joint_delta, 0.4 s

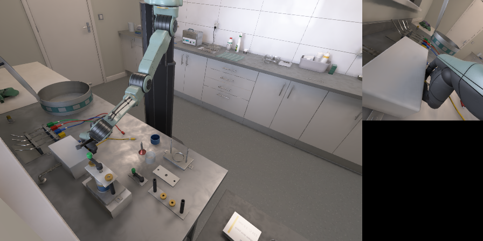R joints 40 49 35 -40 -98 115, 477 -524 37, -5 -11 -99, -90 -43 10, 0, tips 19 45 126, 25 68 130, 8 54 76, -13 52 67. Torso joints 703. Base. Camera 1231 -344 745, -74 32 -59, 35 94 7

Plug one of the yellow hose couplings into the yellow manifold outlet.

R499489520499493496500t500499500i500500500m500500500r500500500 B500500500
